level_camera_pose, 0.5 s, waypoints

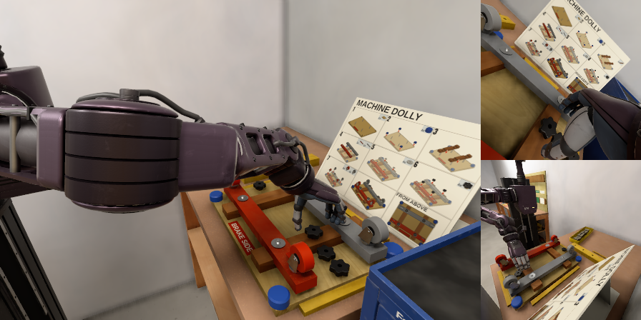R 128 351 465, 0 100 0, 93 0 37, 63, tips 13 2 104, 18 76 106, 3 77 106, -11 77 102, -24 78 90. Base. Camera 435, -3 41 91, 100 7 0
R532588366500600500593500537063t500500500i500500500m500500500r500500500l500500500 B500500500

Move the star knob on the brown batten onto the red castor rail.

R532588366500600500593500536063t500499501i499502500m500493497r500497500
